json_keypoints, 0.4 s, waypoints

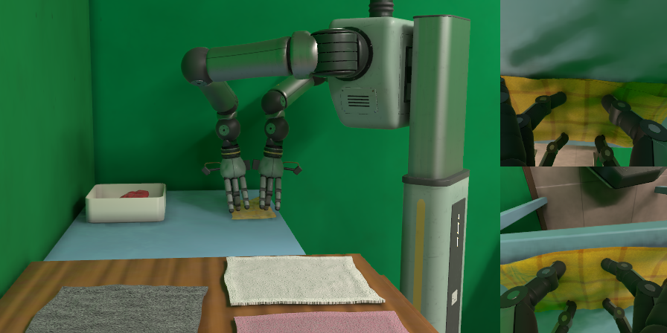R 417 -14 18, 11 9 -99, -63 78 0, 43, tips 0 -31 145, 23 102 129, 0 29 147, -23 101 131. L 483 45 18, -9 -7 -99, 64 -77 0, 42, tips 0 31 145, 23 -95 135, 0 -29 146, -23 -103 129. Base. Camera -614 1600 425, 55 -82 -15, -83 -56 0
{"right": {"points": [404.1, -24.3, 137.0, 436.7, -38.0, 18.1, 397.2, 10.6, 18.2], "thumb": [0.0, -31.2, 145.0], "index": [23.0, 102.3, 129.1], "middle": [0.0, 29.1, 146.6], "ring": [-23.0, 101.0, 130.7]}, "left": {"points": [494.3, 53.9, 137.6, 503.2, 21.1, 18.4, 463.6, 69.1, 18.4], "thumb": [0.0, 31.3, 144.9], "index": [23.0, -95.4, 135.3], "middle": [0.0, -28.7, 146.5], "ring": [-23.0, -102.8, 129.1]}, "base": [0.0, 0.0, 0.000]}

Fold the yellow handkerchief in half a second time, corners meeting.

{"right": {"points": [404.6, -24.9, 132.6, 435.0, -36.6, 13.6, 398.7, 8.0, 13.8], "thumb": [0.0, -27.5, 144.9], "index": [23.0, 102.3, 129.0], "middle": [0.0, 25.9, 146.6], "ring": [-23.0, 103.0, 129.3]}, "left": {"points": [495.1, 54.2, 134.9, 502.5, 22.9, 15.8, 465.9, 67.3, 15.7], "thumb": [0.0, 27.8, 144.8], "index": [23.0, -102.4, 129.3], "middle": [0.0, -25.5, 146.4], "ring": [-23.0, -102.8, 129.3]}}
